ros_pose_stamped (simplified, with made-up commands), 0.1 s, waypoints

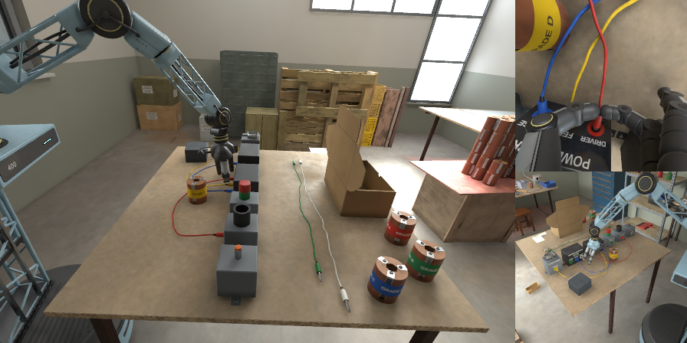R 811 117 816, 9 -11 -99, 8 99 -10, 0, tips 0 -15 158, 30 103 173, 0 8 158, -30 110 169. Base. Camera 697 -837 1360, 23 86 -46, 97 -24 4
pose: {position: {x: 0.8107, y: 0.1166, z: 0.8162}, orientation: {x: 0.039, y: 0.997, z: -0.054, w: 0.048}}
gripper: {position: 0.0000}
thumb: {thumb_x: 0.0000, thumb_y: -0.0145, thumb_z: 0.1581}
index: {index_x: 0.0303, index_y: 0.1027, index_z: 0.1726}
middle: {middle_x: 0.0000, middle_y: 0.0085, middle_z: 0.1582}
ring: {ring_x: -0.0303, ring_y: 0.1103, ring_z: 0.1686}
base: {forward: 0.0000, left: 0.0000, turn_left: 0.000}

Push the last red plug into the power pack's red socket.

pose: {position: {x: 0.8321, y: 0.1114, z: 0.8162}, orientation: {x: 0.042, y: 0.997, z: -0.054, w: 0.048}}
thumb: {thumb_x: 0.0000, thumb_y: 0.0040, thumb_z: 0.1455}
index: {index_x: 0.0303, index_y: 0.1002, index_z: 0.1739}
middle: {middle_x: 0.0000, middle_y: -0.0178, middle_z: 0.1398}
ring: {ring_x: -0.0303, ring_y: 0.1042, ring_z: 0.1719}
base: {forward: 0.0003, left: 0.0000, turn_left: -0.001}
